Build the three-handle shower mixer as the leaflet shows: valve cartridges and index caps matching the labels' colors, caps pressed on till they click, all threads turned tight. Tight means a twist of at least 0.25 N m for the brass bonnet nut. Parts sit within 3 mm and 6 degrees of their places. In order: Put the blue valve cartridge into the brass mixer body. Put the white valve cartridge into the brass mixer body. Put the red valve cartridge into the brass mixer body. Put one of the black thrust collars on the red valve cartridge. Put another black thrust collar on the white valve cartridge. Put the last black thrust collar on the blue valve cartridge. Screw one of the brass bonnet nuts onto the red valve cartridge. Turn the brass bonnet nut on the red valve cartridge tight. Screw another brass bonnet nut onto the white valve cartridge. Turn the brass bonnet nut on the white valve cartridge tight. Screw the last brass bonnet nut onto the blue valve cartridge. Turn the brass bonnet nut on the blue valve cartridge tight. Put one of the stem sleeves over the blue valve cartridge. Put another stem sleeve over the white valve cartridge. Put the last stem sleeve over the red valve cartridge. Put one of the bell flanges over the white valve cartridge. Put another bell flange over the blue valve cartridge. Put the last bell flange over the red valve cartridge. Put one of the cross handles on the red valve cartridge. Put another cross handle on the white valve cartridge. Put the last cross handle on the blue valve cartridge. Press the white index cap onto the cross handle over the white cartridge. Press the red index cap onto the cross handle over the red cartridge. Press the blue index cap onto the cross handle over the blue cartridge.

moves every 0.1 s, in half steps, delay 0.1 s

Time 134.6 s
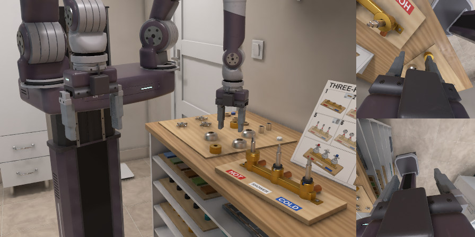C516 R455560427499600501423500436094e430448461 L542594530500600500409500542057e531467533

Re502498496 L483518528500462500500e531514513
L481520526500462500500e529518515
L481520526500464500500e520520516
L481518528500464498500
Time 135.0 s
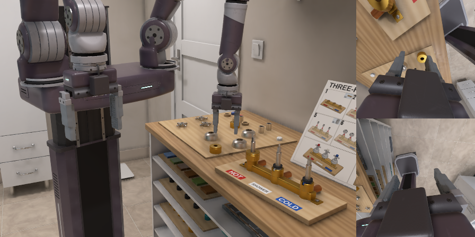C516 R455560427499600501423500436094e430447461 L538598536499600500401500516057e536471536

L483518528500462498500
L481520526500462500500
L483520526500464500500
L483518524502466500500
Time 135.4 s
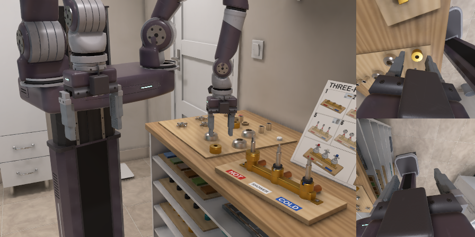C516 R455560427499600501423500436094e430447461 L535602541500600499401500488057e539475541

L486516523502468500500
L488512519500472500500
L488510517500478500500
L491508513500484500500
